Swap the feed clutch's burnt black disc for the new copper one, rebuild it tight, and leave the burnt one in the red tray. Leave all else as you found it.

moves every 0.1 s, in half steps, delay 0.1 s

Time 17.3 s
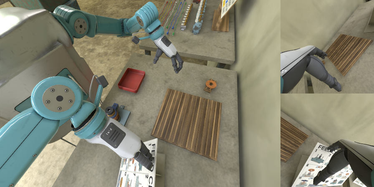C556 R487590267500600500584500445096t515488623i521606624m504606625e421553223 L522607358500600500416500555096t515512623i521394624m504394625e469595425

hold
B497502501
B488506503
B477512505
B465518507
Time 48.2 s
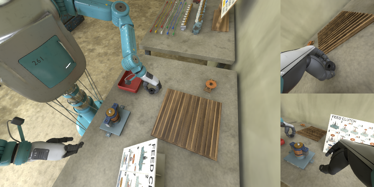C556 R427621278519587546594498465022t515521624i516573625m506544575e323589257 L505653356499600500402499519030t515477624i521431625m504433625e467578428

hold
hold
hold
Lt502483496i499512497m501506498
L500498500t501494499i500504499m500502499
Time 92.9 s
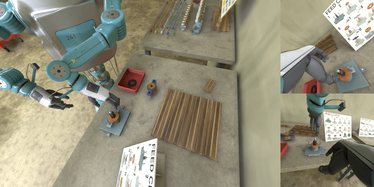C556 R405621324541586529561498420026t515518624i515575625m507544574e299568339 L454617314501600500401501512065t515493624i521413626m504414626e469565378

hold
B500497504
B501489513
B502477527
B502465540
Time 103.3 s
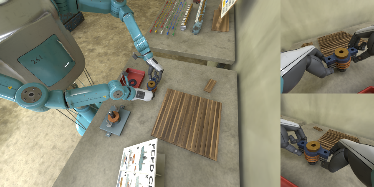C556 R500646344519586547594499465007t516532624i515562625m507545563e401587308 L509646367484587453406502534006t515468624i516438626m507455563e460578458

R481430486 L483428486
R476430480e487470441 L476430482
R468436473e482470436 L466436475
R455446462e470476427 L455446464
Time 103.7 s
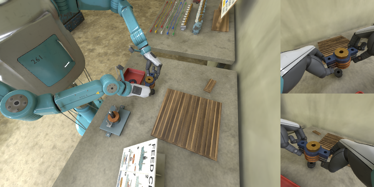C556 R497633341519586547594498465007t516532624i515562625m507545563e398583297 L505633365484587453406502534006t515468624i516438626m507455563e461574460

R444456453e459486424 L444456455
R435470444e447492423 L437470446498502500500
R429484441e440496426 L431484442
R427494439e434498430 L427494439
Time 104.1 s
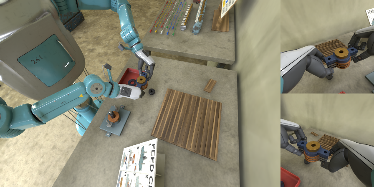C556 R486624332519586546594498465007t516532624i515562625m507545563e390579281 L495624356485587452406502534006t515468624i516438626m507455563e462573458

R427496439e432496436 L427494439
R427498439e429494439 L427496441
R427498439e427492445 L427496441
R427498439e424490451 L427496441
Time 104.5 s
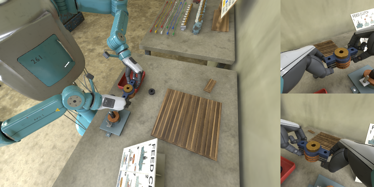C556 R471623320519586546594498465007t516532624i515562625m507545563e376579268 L480623343484586452406502535006t515468624i516438626m507455563e464577448

R429496439e424486457 L429496441
R435496446e429486463 L434498448
R444498453e438486472 L444498453
R457502464e451490482 L459502466
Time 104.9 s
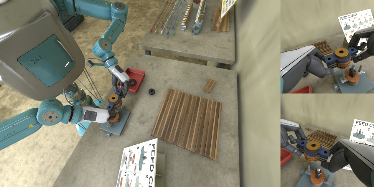C556 R457623308519586546594498465007t516532624i515562625m507545563e360577259 L465623331484586452406502535006t515468624i516438626m507455563e464581435

R470508475e467496489 L470508477
R483512488e480502494 L483512488
R492514495e494504499 L494512495
Re500502502 L500508500
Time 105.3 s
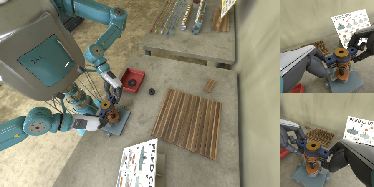C556 R450625302519586547594498465007t516532624i515562625m507545563e352576256 L459625325484586452406502535006t515468624i516438626m507455563e463584428

L500502502
Lt506465484
hold
hold
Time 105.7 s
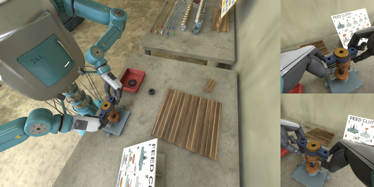C556 R450626302519586547594499465007t516532624i515562625m507545563e352577256 L459627325484586452406502535006t515468624i516438626m507455563e463585428

hold
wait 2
R500502500 L500502502
R500508502 L498506502
R500516502 L498516504500498500500
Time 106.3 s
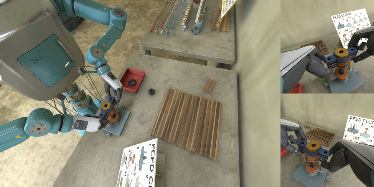C556 R450627302519586547594498465007t516532624i515562625m507545563e352577256 L459627325484586452406502535007t516468624i516438626m507455563e463585428

R500520502500498500500 L498520504
R498522502 L498522504
R498518502 L498518502
R498512500 L500512500
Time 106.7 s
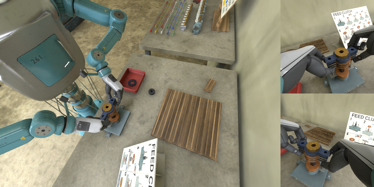C556 R450631302518586547594499466007t515532623i515562625m507545563e353579257 L458631326485586452406502534007t516468624i516438626m507455563e461587428

R500508500 L500508500500498500500
R500504500t505532485
L500500502
hold
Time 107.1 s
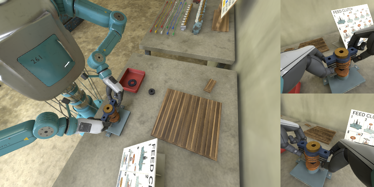C556 R450634302518586547594499466007t515532623i515562625m507545563e353580257 L458634326485586452406502533007t516468624i516438626m507455563e461589428

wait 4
R498496502
hold
hold
hold
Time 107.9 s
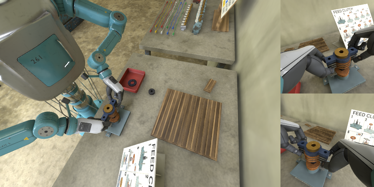C556 R450634303518586547594499466007t516532624i515562625m507545563e353580257 L459634326485586452406502533007t516468624i516438626m507455563e461589428

R498504500 L498504500e502496498
R498512500 L498512500
R498520500 L500518500
R500524500 L500524502
R500526500 L500526502
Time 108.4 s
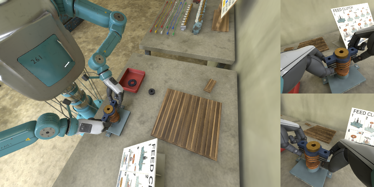C556 R450636302518586547594499466007t516532624i515562625m507545563e352581258 L458636326485586452406502533007t516468624i516438626m507455563e461589428

R498526500 L498526502
R498520500 L498520500
R500514500 L500514500
R500504502 L500506502
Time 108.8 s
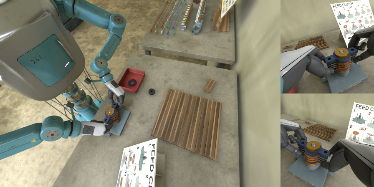C556 R450642302518586547594499466007t516532623i515562625m507545563e353584259 L458642326485586452406502533006t516468624i516438626m507455563e459592428

L500500502
hold
hold
hold
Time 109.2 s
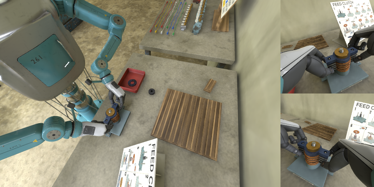C556 R450643303518586547594499466007t516532623i515562625m507545563e353585259 L458643326485586452406502533006t516468624i516438626m507455563e459593428

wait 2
R500502500t502517494i503483494 L500500500t502481494i503519493
Rt499500500i500499500 L500502500t500499500i500501500
Rt500499500i500501500 Lt500501500i500499500
Rt500499500i500501500 Lt501501500i500498500
R498500500t501499500i500501500 Lt501501499i500499499
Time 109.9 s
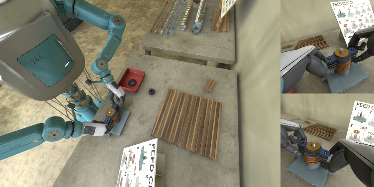C556 R450643303518586547594498466010t515530624i515564625m507545563e353585259 L459643326485586452406502533009t515470625i515436626m507455563e458593428

Rt501498500i500502500 L500498500t501502500i500498500
R498498496t500490500i500509500m500499504e500490496 L498488500502504500500t500508499i500492499m500501504
R497492494t499489500i500512500m500499506 L498474500506508499500t499511500i500488500m500501506
R495484486i500508500m499500506 L500450500510514497500t499509500i500492500m500500507e523456494
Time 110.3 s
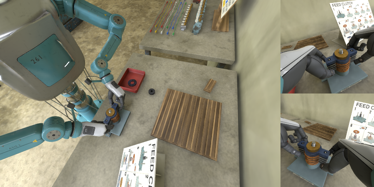C556 R450643302518586547594498466018t516524624i515570625m507544565e353584259 L458642326484587453406502535017t516475624i515431625m507456565e459592428

R490482479t500497500m499500506 L504432498512518495500m500500506e527442490
R487474471m500500505 L512432503515522493500t500501500m500500505e526434496
R483468466i500499500m500499504 L521446512517524493500m500500504
R475466462 L544468526517524491500
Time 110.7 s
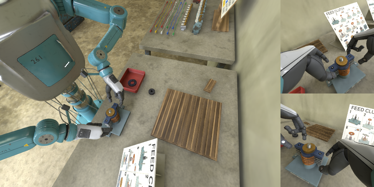C556 R447638297518586547594498466026t515519624i515576625m506544572e350581257 L460629326482591464412502547026t515482624i515425626m507456572e464582427

R467464461m500500502 L563490540517526489500
R463464461m500500501 L576502549517528489500
R459466462 L584506552517528487500
R457466462 L586508554515528487500e505464535
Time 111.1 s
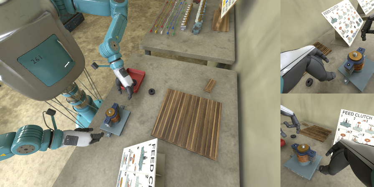C556 R441631289519586547594498466026t515519624i515575625m506543574e342574254 L473627335483596479423501563026t515482624i515425626m507456574e466573433

R457468464 L584510554515528485500
R461470466 L583508556516530483500
R464474471 L582508554516530483500
R472476475 L576508549511526485500
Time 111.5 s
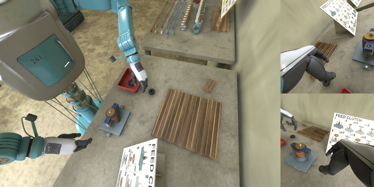C556 R432624282519586547594498466026t515519624i515575625m506543574e332568252 L491629347491599492437500578026t515482624i515425626m507456574e467566440

R478482480 L566508544509524485500
R483488486 L549506533507518489500
R491492491 L530502521507510493500
R496496496 L513502509502504496500
